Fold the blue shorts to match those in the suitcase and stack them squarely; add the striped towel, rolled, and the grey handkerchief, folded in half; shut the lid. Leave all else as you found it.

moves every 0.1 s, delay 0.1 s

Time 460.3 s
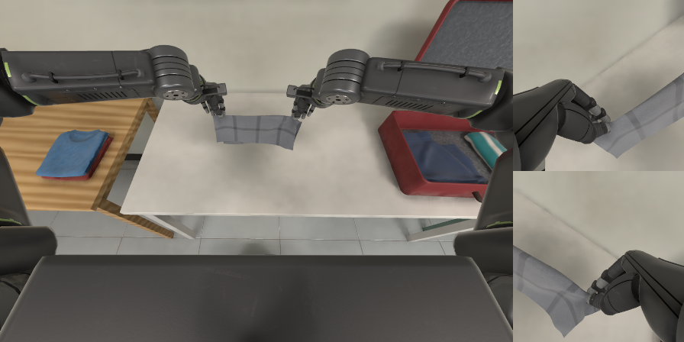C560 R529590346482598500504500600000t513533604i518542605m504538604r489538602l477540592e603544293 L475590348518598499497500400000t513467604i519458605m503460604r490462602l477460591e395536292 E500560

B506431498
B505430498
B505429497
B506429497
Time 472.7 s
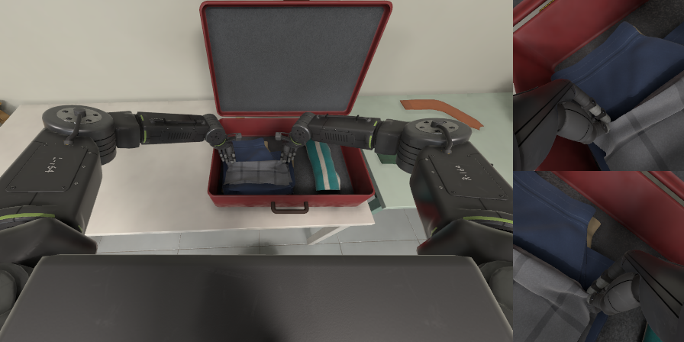C560 R528653350484588455497545589000t513533604i518542605m504538604r489538602l477540592e586571302 L476654349519588456503454411000t513466604i519458606m503460605r490462602l477460591e419566304 E500560

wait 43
R500500500 L499500499
R500500501499499500500 L499500500499500500500
R500501502 L499501500
R500502502498499500500 L500502501498500500500
R500503502498499500500 L500502501
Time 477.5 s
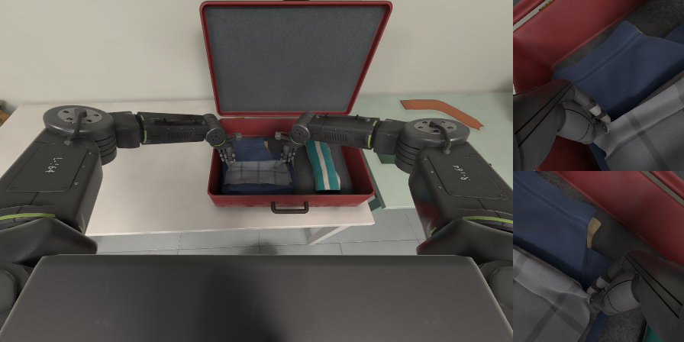C560 R528654351484587454497546589000t513533604i518542606m504538604r489538602l477540592e586571303 L476654349519587455503454411000t513466604i519458606m503460605r490462602l477460591e419566304 E500560

R500502502 L500502500498499500500
R500502501499499499500 L499501500
R500501501 L499501500
hold
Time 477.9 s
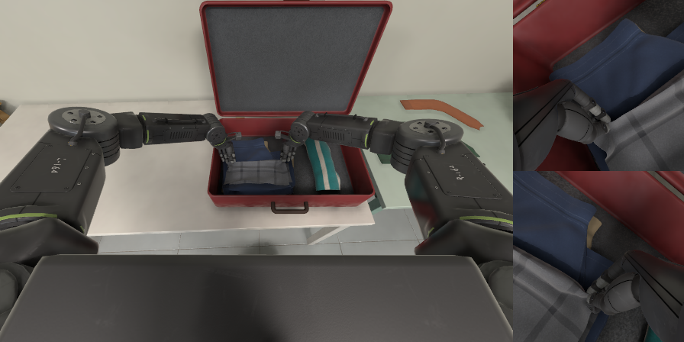C560 R528655352485586452496548588000t513533604i518542606m504538604r489538602l477540592e584572303 L476655349519586453504452412000t513466604i519457606m503460605r490462602l477460591e420567304 E500560

hold
hold
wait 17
R500498499499500501500t502521491i498486494m500497499r500502500l499501500 L500498499t502480491i497512495m501503498r499499500l500499501
R500497499t501507497i500500499m500508501r499511502l497508502 L500497500499500500500t501494497i499499499m500492501r499492501l497491502
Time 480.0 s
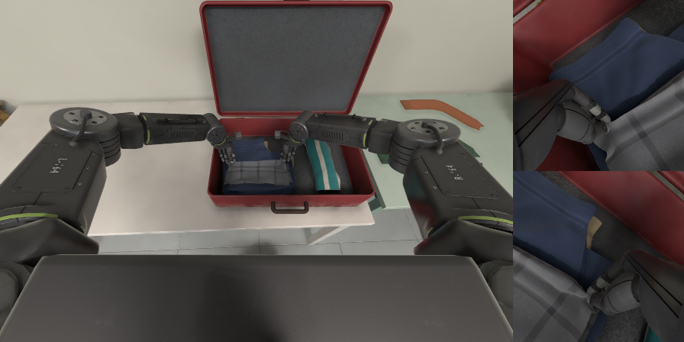C560 R528655352485586452496548588000t513533604i518542606m504538604r489538602l477540592e583572303 L476655350519586453504452412000t513466604i519457606m503460605r490462602l477460591e420567304 E500560

R500496499t500486501i500519502m500520502r498524502l498523502e498496502 L500496500t500515501i500485501m500477502r499479502l498479502
R500494500t499476500i500527500m500528501r499526501l501528500 L500494501500500500500t500525501i501476500m500475501r500470501l500474500
R500492501501501500500t499475500i499524499m500520500r501516499 L500492501501500500500t500526501i500480499r500481499l502481499
R500488501502501500500t500486499i499515497m500513499r502508498l502510498 L500488501502500500500t500514500i500487499m501490499r501492498l502490498e499491502
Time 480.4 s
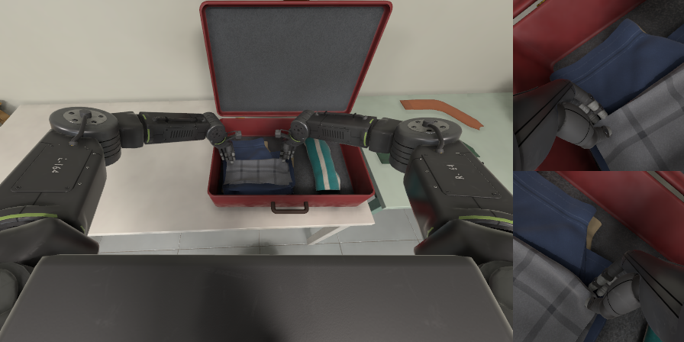C560 R528654352485586451496549587022t513522605i518557608m503557606r488560604l474561594e583571304 L476654350519586453504451413023t513477605i518443607m503441606r488442604l474440594e420567305 E500560

R500483501504500500500t500495500i499505499r501505498l501505499 L500483501504500500500r501495498l502494498
R500478501505500500500 L500479501505500500500
R500473499508500500500 L500473500508501500500r500497500
R501467498510501501500r500501500 L499468499510501500500
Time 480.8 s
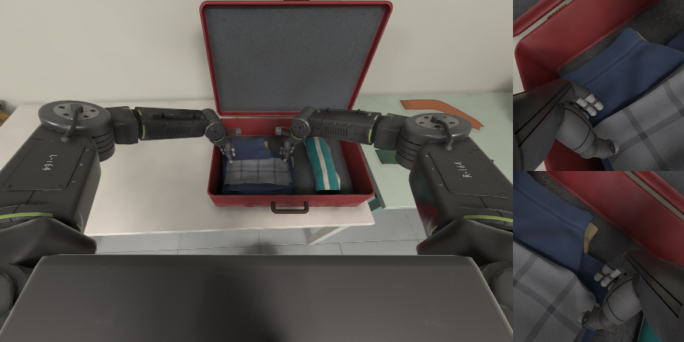C560 R528650353484588454496546589049t513508604i517570606m503570605r489569602l477572592e585568303 L476650351519588456504454411048t513491605i518431606m504431605r489431602l477428592e419563305 E500560

R502464495512501501500 L498463497512501500500
R503461493514502501500 L498461496514501500500
R504462490515502500500 L497462493515502501500e479477491
R504464488515502500500e524482488 L497464491515502500500e482479490
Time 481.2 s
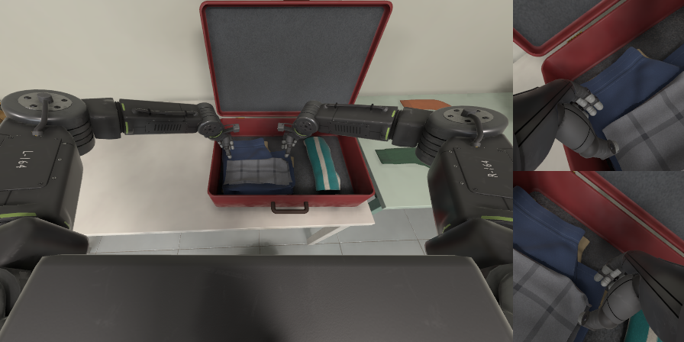C560 R529639353483593466497534594049t512508605i517570606m503570605r489570602l477572592e593562301 L475639351519593467503466406048t513491605i518430606m504431605r489430602l477428591e413557303 E500560

R504468488512501500500e520483489 L497469489512501500500
R503474489509500501500 L497474489509501500500
R502483492 L498483492
hold
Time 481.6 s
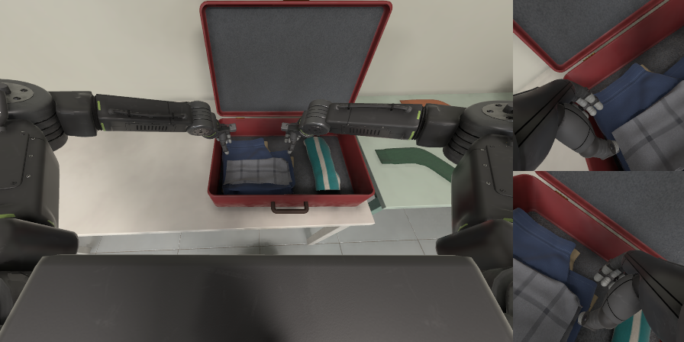C560 R530629350483597480499520598049t512508605i517569606m503570605r489570602l477572592e600557298 L474629349518597481502480402048t513491605i518430606m504431605r489430602l477428591e406550300 E500560

R501497497501500500500 L500496498501500500500
R500499499
hold
hold
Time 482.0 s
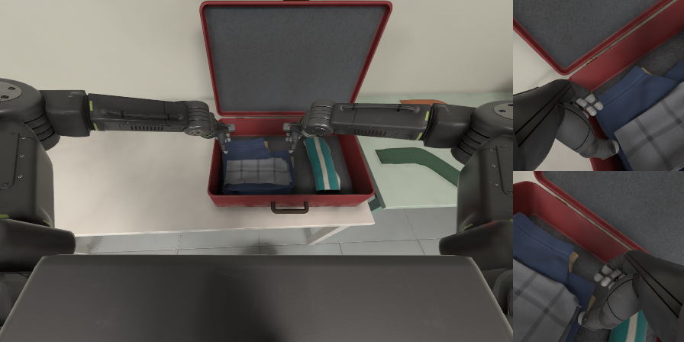C560 R531627349483597482498518598049t512508605i517569606m503570605r489570602l477572592e601556297 L474627348518597483502482402048t513491605i518430606m504431605r489430602l477428591e405550299 E500560

E499497
E494481
E485453
E476425
E472412
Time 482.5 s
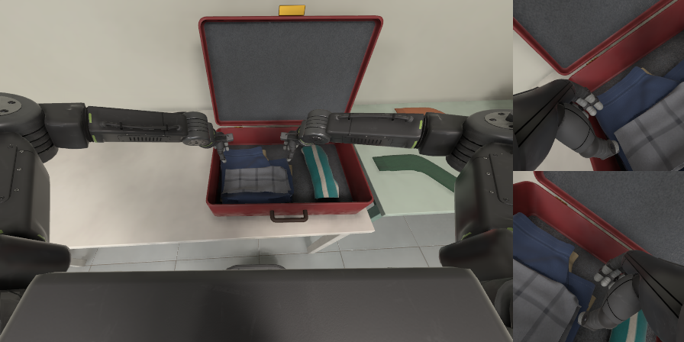C556 R528628349483597482496518598049t512508605i517569606m503570605r489570602l477572592e600557298 L472628346518597483504482402048t513491605i518430606m504431605r489430602l477428591e404551296 E499556

E475422
E484450
hold
hold
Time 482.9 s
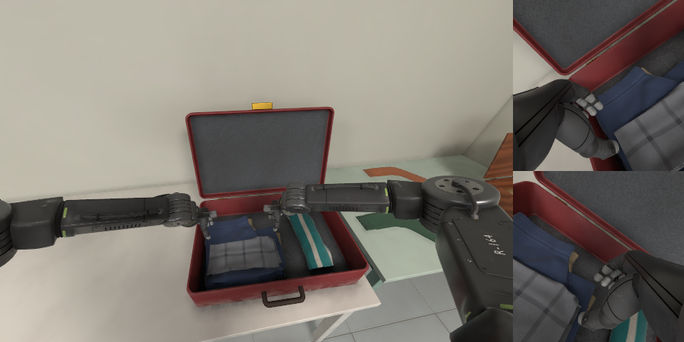C537 R515635347485597480486518597049t512508605i517569606m503570605r489570602l477572592e592565304 L460635338520597485514482403048t513491605i518430606m504431605r489430602l477428591e397558281 E493537

hold
hold
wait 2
R500491500501500500500t500496500i500504499m500504500r500504500l500503499 L499497498
R499482502502500500500t500494500i500507499m500506500r500507500l500505499 L498495498501500500500
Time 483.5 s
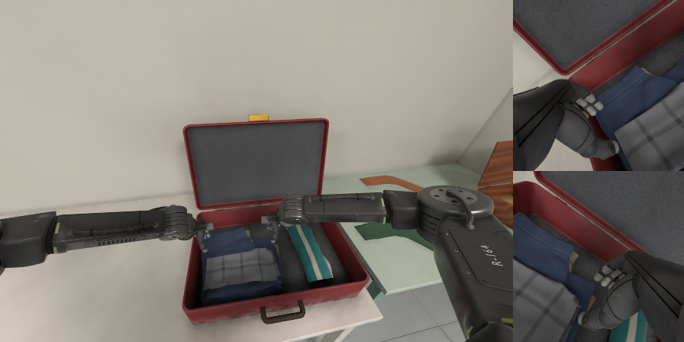C535 R514636346485597480485518597049t512508605i517569606m503570605r489570602l477572592e591565304 L459636338520597485515482403048t513491605i518430606m504431605r489430602l477428591e397559280 E492535

R498469505503500500500l500505499 L496491497502500500500
R498460507505500500500m500503500 L494488495503501500500
R497454509506501501500 L491487494503501500500
R498452509506501501500e502479500 L489487493503501500500
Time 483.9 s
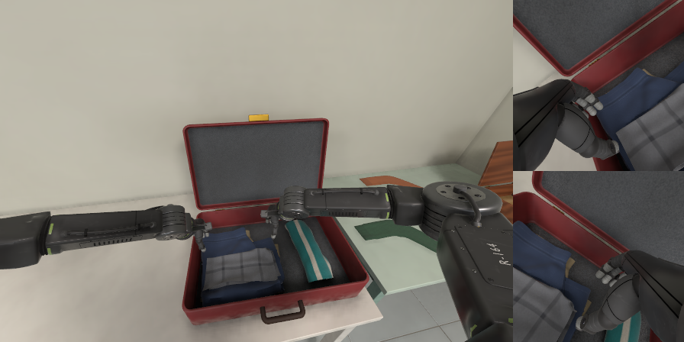C535 R514628348485597483485515598061t512503605i517576605m503576605r489577602l476578591e592562304 L458633337520597487515484402048t513491605i518430606m504431605r489430602l477428591e395558278 E492535

R497451510506501501500e500477500 L488487492503500500500
R497451511506500501500 L486488491503500501500
R497451511506500501500 L485489491503500501500
R497451511506500501500 L484489490503501501500
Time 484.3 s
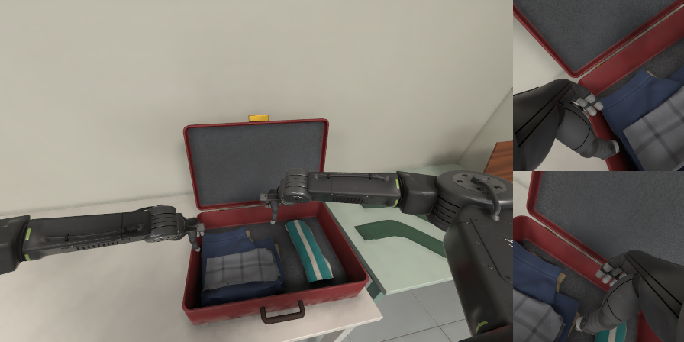C535 R513613352484598490486508599061t512503605i517576605m503576605r489577602l477578591e593556304 L454630335519598490514488402048t513491605i518430606m504431605r489430602l477428591e391556274 E492535

R498452511506501500500 L483490490503501500500
R497452512505501500500 L482490489503501500500
R497451512505500500500e495478500 L480491487503500500500
R497451512505500501500 L478492486
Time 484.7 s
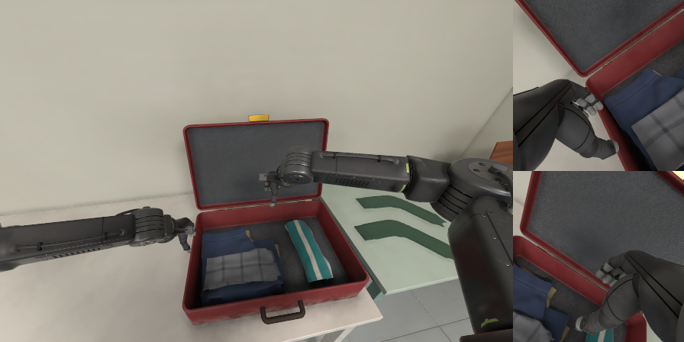C535 R512598356483598496486501599061t512503605i517576605m503576605r489577602l477578591e592550304 L448627333519598494514491401048t513491605i518430606m504431605r489430602l477428591e387555268 E492535

R498451512505500501500 L475493485503500500500
R498451512505500501500 L473493483503500501500e483496470
R498451512505500501500 L469493482503500501500
R497452513505500501500 L467493480
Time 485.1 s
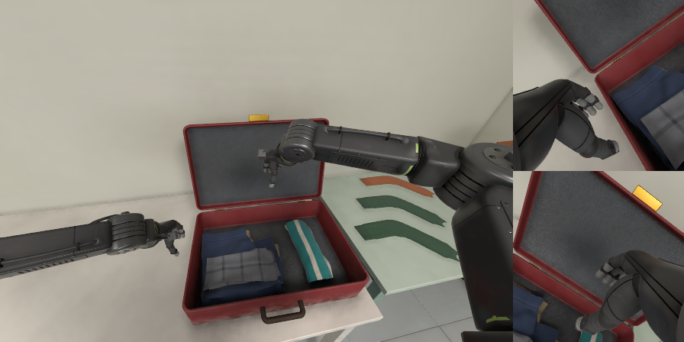C535 R511582361482598501486496599061t512503605i517576605m503576605r489577602l477578591e591543303 L441624328518598497514494401048t513491605i518430606m504431605r489430602l477428591e381555259 E492535

R497452514505500501500 L465495479502500500500
R497453515505500500500 L465494478503500500500
R497453515505500500500 L464495478503500501500
R497454516505500501500e485482501 L463495477503500501500
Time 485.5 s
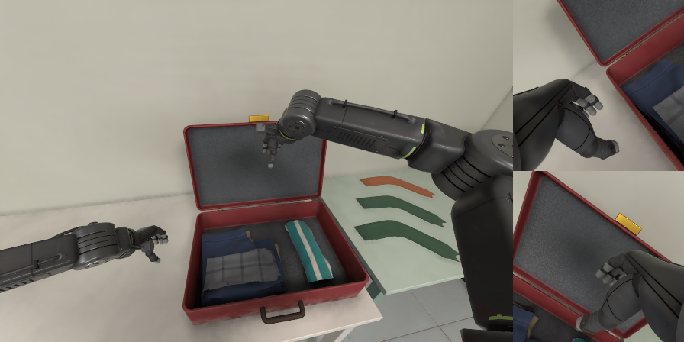C535 R510567366482598506486491599061t512503605i517576605m503576605r489577602l477578591e588538304 L430623322518598500514497401048t513491605i518430606m504431605r489430602l477428591e375555246 E492535

R497455519506500501500 L463495476
R498457521506500501500 L463495475
R498460521506500501500 L464496475
R498466520506500501500 L467497477
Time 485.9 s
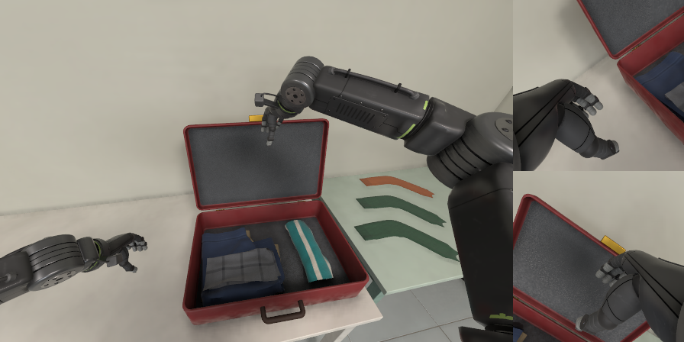C535 R509553372481597512486486598061t512503605i517576605m503576605r489577602l477578591e583532305 L418621315517598502514500401048t513491605i518430606m504431605r489430602l477428591e372557230 E492535

R499472517 L473497480
R500479514504500501500 L480498485
L488498490
R501494504
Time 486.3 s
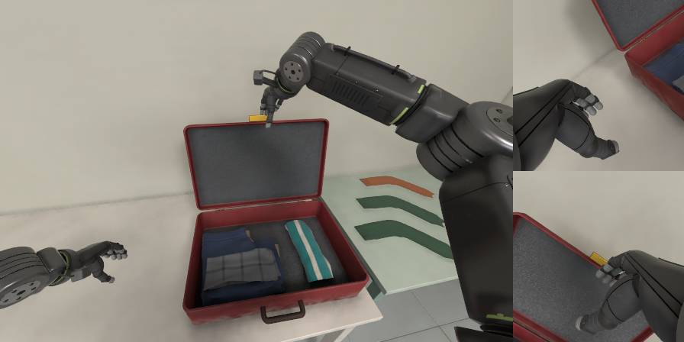C535 R508543379480597516486481597061t512503605i517576605m503576605r489577602l477578591e578529306 L408620309518598503514500401048t513491605i518430606m504431605r489430602l477428591e373560218 E492535

hold
hold
hold
hold
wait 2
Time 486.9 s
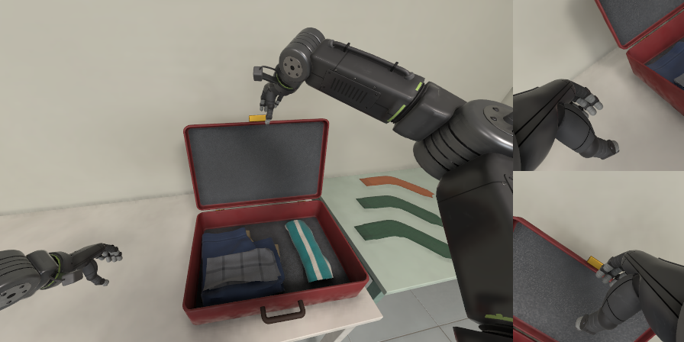C535 R508541380480596518486479597061t512503605i517576605m503576605r489577602l477578591e577529306 L406620308517598502514500401048t513491605i518430606m504431605r489430602l477428591e373560216 E492535

R503499499
hold
hold
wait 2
B503500500
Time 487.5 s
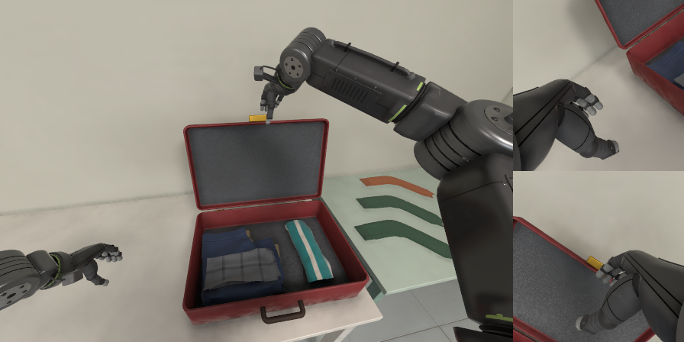C535 R508541380480596517486480597061t512503605i517576605m503576605r489577602l477578591e578529306 L406620308517598502514500401048t513491605i518430606m504431605r489430602l477428591e373560216 E492535

B513499501
B526498502
L501501504 B536497502
B542496502
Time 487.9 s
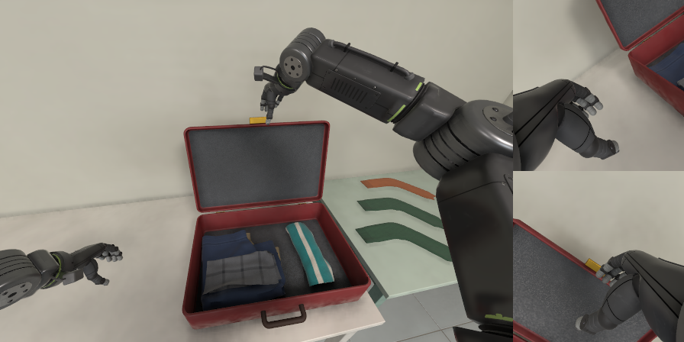C535 R508540381480596518486479597061t512503605i517576605m503576605r489577602l477578591e577529309 L406620309517598503514501401048t513491605i518430606m504431605r489430602l477428591e372560219 E492535

B543496502
B539497502
B530498502
B517499501
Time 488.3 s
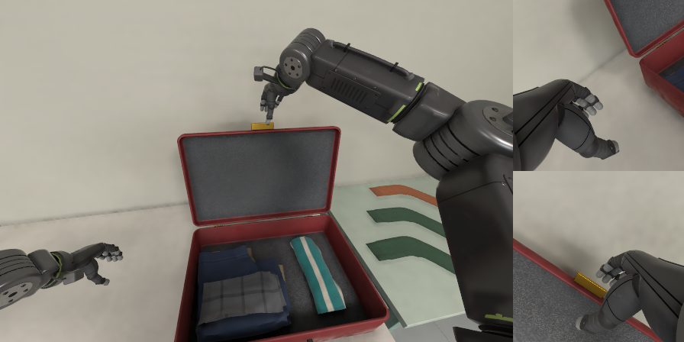C535 R508542380480596517486480597061t512503605i517576605m503576605r489577602l477578591e577529304 L406620307517598502514499401048t513491605i518430606m504431605r489430602l477428591e373560214 E492535

hold
hold
hold
hold
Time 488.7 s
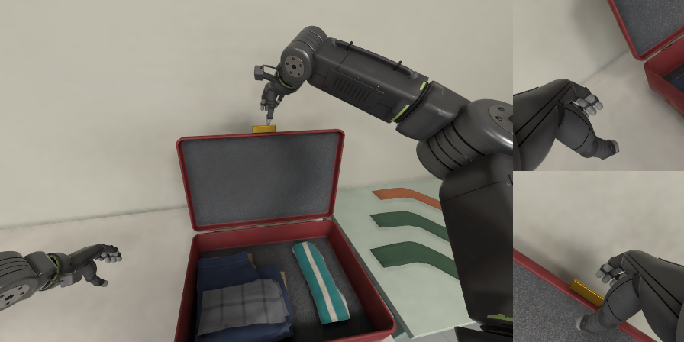C535 R508541379480596518486479597061t512503605i517576605m503576605r489577602l477578591e578529305 L407620307517598503514500401048t513491605i518430606m504431605r489430602l477428591e373560215 E492535

hold
hold
hold
hold
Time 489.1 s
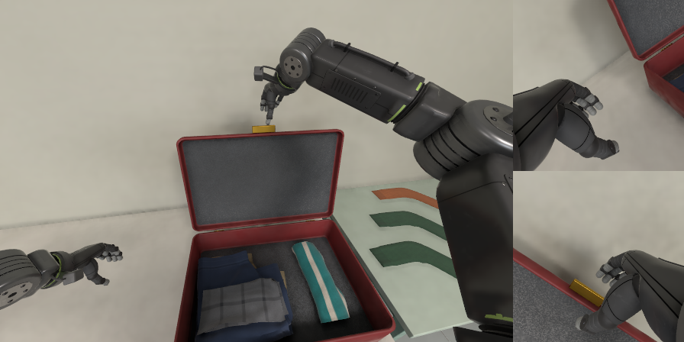C535 R508542380480596517486480597061t512503605i517576605m503576605r489577602l477578591e578529305 L406620308517598502514500401048t513491605i518430606m504431605r489430602l477428591e373560215 E492535

hold
hold
hold
R501500503t500502500i500496500m500498500r500497500l500498501
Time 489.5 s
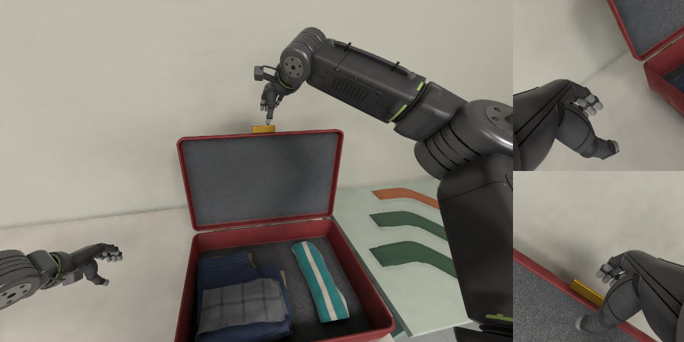C535 R508541380480596518486479597061t512503605i517576605m503576605r489577602l477578591e578529306 L406620308517598502514500401048t513491605i518430606m504431605r489430602l477428591e373560216 E492535

R501500506t500507500i500490500m500492500r500491500l500492501
R500501510t500511500i500486500m500488500r500487500l500488501
R499503514499500500500t500511500i500488500m500488500r500488500l500488500
R499505517t500510500i500495500m500495500r500495500l500496500
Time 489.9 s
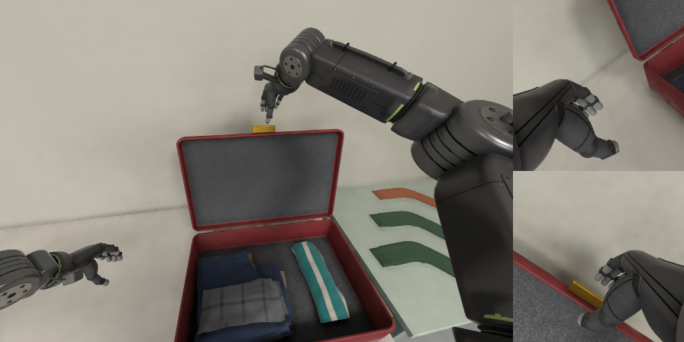C535 R508541382480596517486480597047t513509605i517567605m503569605r489568602l477569592e576529306 L406620308517598502514500401048t513491605i518430606m504431605r489430602l477428591e373560216 E492535

R500506518t500503500i500497500m500495500r500496500l500496500
R500506517t500503500
R500507516499501500500t500502499m500499500
R499508516498501500500t501510498i500495499m500498499
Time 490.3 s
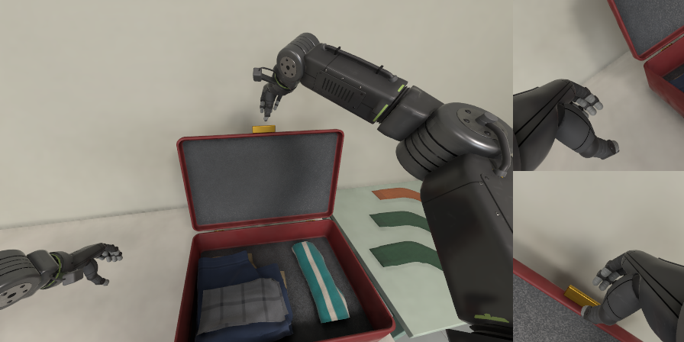C535 R507543388480597516486481597032t513517605i517560605m503561605r489561602l477562592e572531308 L406620308517598502514500401048t513491605i518430606m504431605r489430602l477428591e373560216 E492535

R500509516497500499500t500503500i501500500m500499500
R499510517496500499500t501508499i500497500m500497500
R500512516496500499500t500496501i500502501m500500501
R500514513495500500500
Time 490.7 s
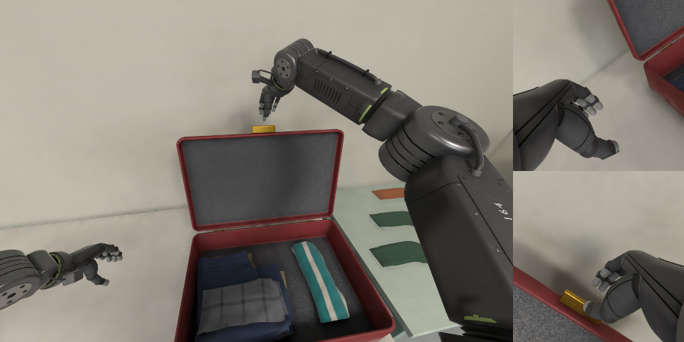C535 R507546393481597513486484598023t513523604i518558605m503559605r489560602l477562592e565532310 L406620308517598502514500401048t513491605i518430606m504431605r489430602l477428591e373560216 E492535

R501514509495500500500t499495501m500501500
R501515504494500499500
R501516501494500499500
R501516498493500499500
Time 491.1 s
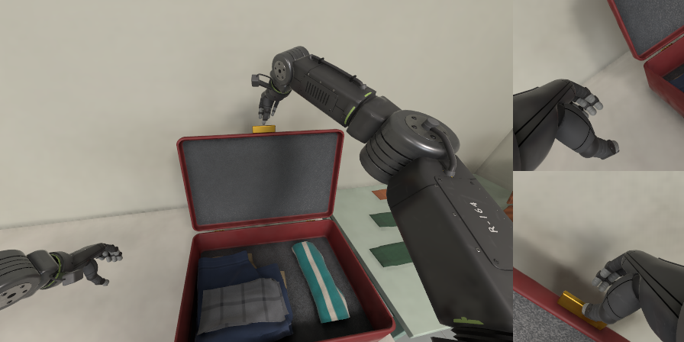C535 R507551397481598507486491599028t513519605i517559605m503559605r489560602l477562592e559534311 L407620308517598502514500401048t513491605i518430606m504431605r489430602l477428591e373560215 E492535

R502515496494501499500
R502513495495501499500
R502509496496500499500
R502505496
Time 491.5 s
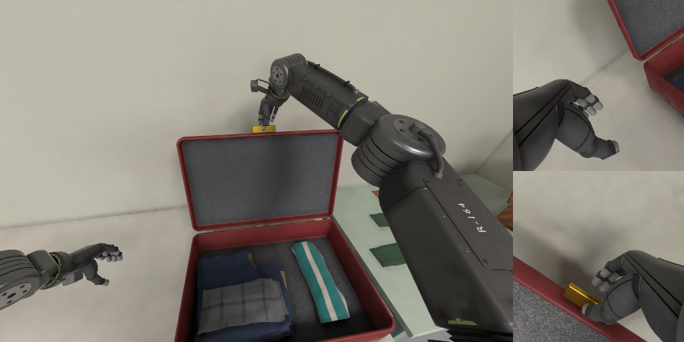C535 R507556396482598500486498599028t512519605i517559605m503560605r489560602l477562592e557536312 L407620308517598502514500401048t513491605i518430606m504431605r489430602l477428591e373560215 E492535

hold
R502501498
hold
hold
hold
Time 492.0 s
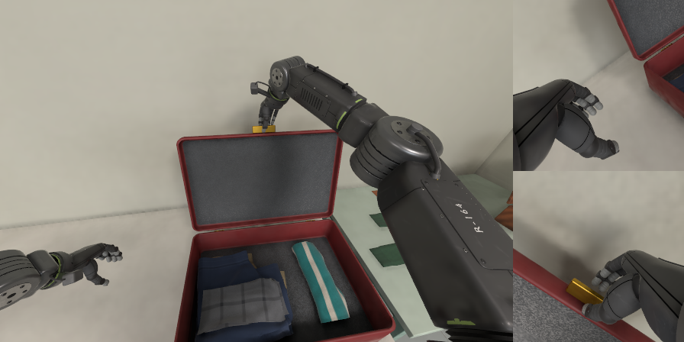C535 R507558396483599498486500599028t512519605i517559605m503560605r489560602l477562592e556536312 L407620308517598502514500401048t513491605i518430606m504431605r489430602l477428591e373560216 E492535

R502499498t500504500i500497500m500497500r500498500l500497500
R502498497t500506500i500495500m500495500r500495500l500495500
R502498496t500506500i500494500m500495500l500495500
Rt500505500i500494500m500495500r500495500l500495500
Rt500505500i500494500m500495500r500495500l501494500
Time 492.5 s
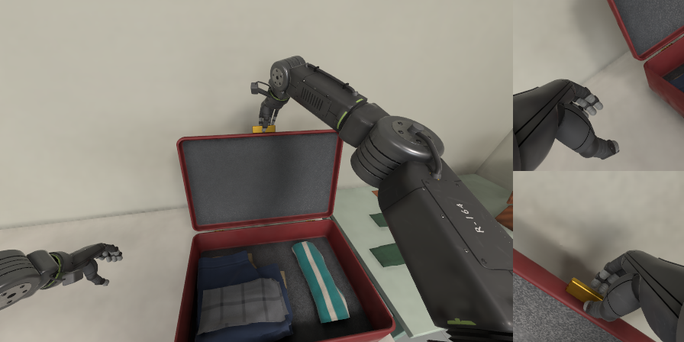C535 R507557395483599498486500599018t513524605i517555606m503555605r489556602l476557592e557536312 L407620308517598502514500401048t513491605i518430606m504431605r489430602l477428591e373560216 E492535

R501499497t500505500i500494500m500495500r500495500l501494500
Rt500502500i500494500m500495500r500495500l500494500
Rt500500499i500494500m500495500r500495500l500494500
Ri500495500m500495500r500495500l500494500
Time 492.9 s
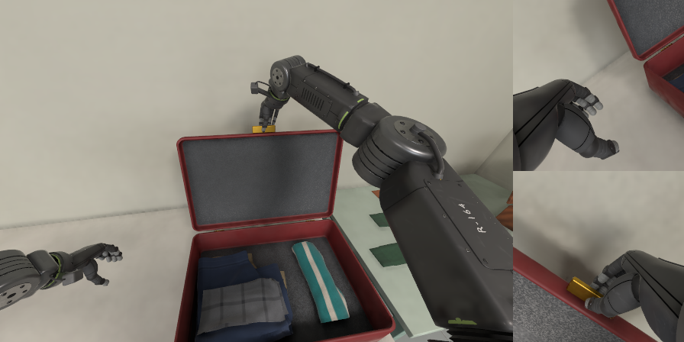C535 R507557395483599498486500599008t512528605i518548606m503549605r489550602l477550592e558536312 L406620308517598502514500401048t513491605i518430606m504431605r489430602l477428591e373560216 E492535

Ri500499499m500495500r500495500l500497500
Rt501507498i500495498m500499499r500492500
Rt502515496i499492497m500499499l501498499
Rt502523492i499489495m500498498r501497499l501498499
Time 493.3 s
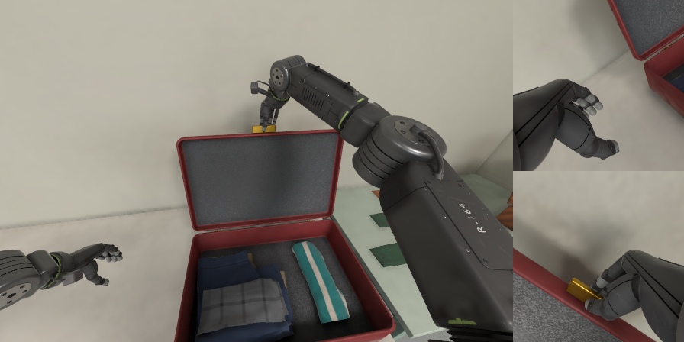C535 R507557395483599498486500599006t512526604i518544606m503544605r489544603l476546592e558536312 L407620308517598502514500401048t513491605i518430606m504431605r489430602l477428591e373560215 E492535

Rt503524491m500496498r501495498
R502500499500501501500l500499500
Rm501498498r501496498
Rt502523491r502495498
R502500498501500500500
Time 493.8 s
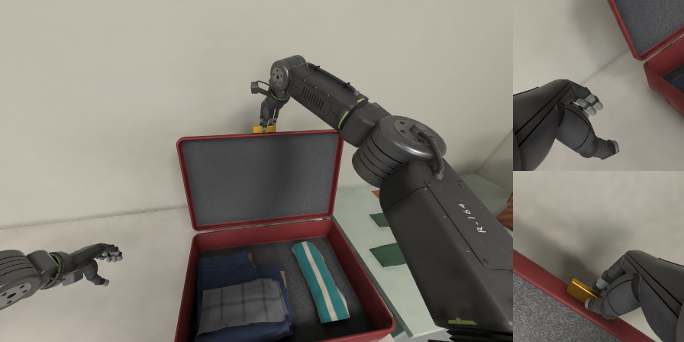C535 R507557395482598497486500599004t512527605i517543606m504544604r489543603l476545592e557536312 L407620308517598502514500401048t513491605i518430606m504431605r489430602l477428591e373560215 E492535

R502499495502500500500
R503498490
R504496484504501501500e524495497
R504496480504501501500
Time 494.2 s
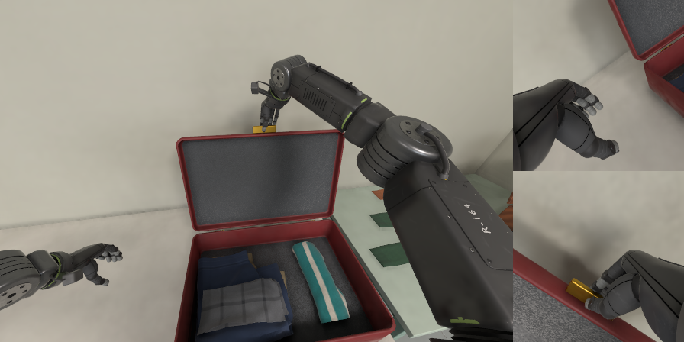C535 R507557394483598499486499599004t512527605i517543606m504544604r489543603l477545592e560536312 L407620308518598502514500401048t513491605i518430606m504431605r489430602l477428591e373560215 E492535

R505496477505500501500
R505496475504500501500
R505496476504500501500
R505497476504500501500i499491496m500498500r501494497l501498499
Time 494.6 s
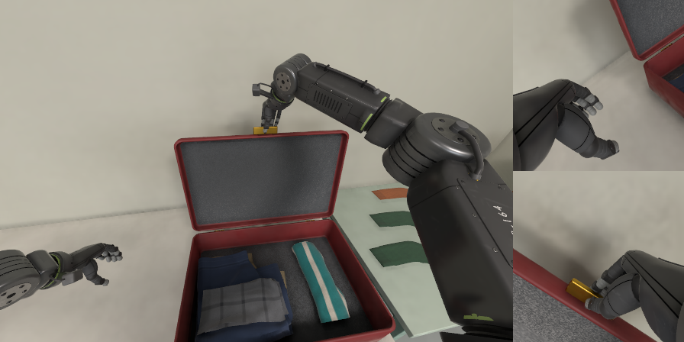C535 R508555387482598504487494599004t512527605i517543606m504544604r489543603l477545592e569534310 L406620308518598502514500401048t513491605i518430606m504431605r489430602l477428591e373560216 E492535

R505497476504500501500
R505498476504500501500
R505498476504500501500
R505499476504501501500
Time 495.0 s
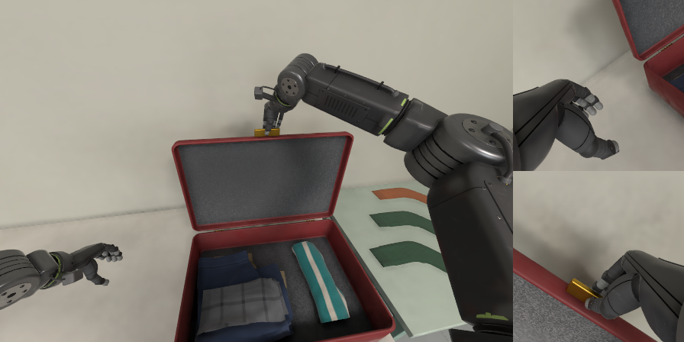C535 R509554380481598508486489598004t512527605i516543606m504544604r489542603l477544592e577534308 L407620308518598502514500401048t513491605i518430606m504431605r489430602l477428591e373560216 E492535

R505499476504501501500
R505500476504501501500
R505500477504500501500
R505501477504500500500t503523491r501494497l500499500e516499492
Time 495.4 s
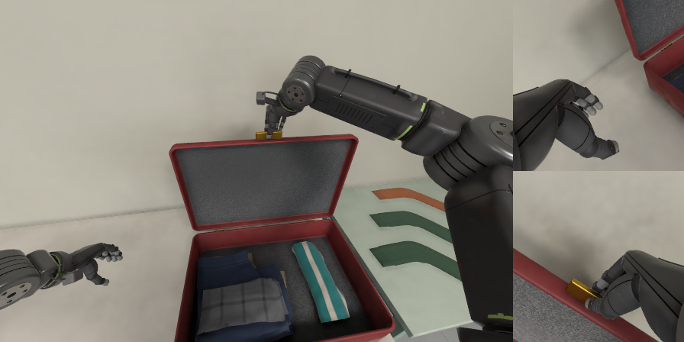C535 R510553373480597513487484598004t512527605i516543606m504544604r489542603l477544592e584534305 L406620308518598502514500401048t513491605i518430606m504431605r489430602l477428591e373560216 E492535

R505501477504500500500e516498491
R505501476504500501500
R505502476504500501500
R505502477504501501500
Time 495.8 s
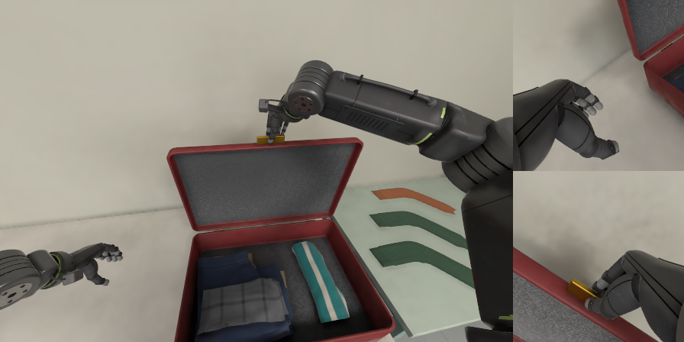C535 R511553366480596518487479597004t512527605i516543605m504544604r489542603l477544592e589534302 L406620308518598502514500401048t513491605i518430606m504431605r489430602l477428591e373560216 E492535

R505503477504501501500
R504503477504501501500
R504503477504500501500
R505504477504500501500i501493496m499499499e512496490
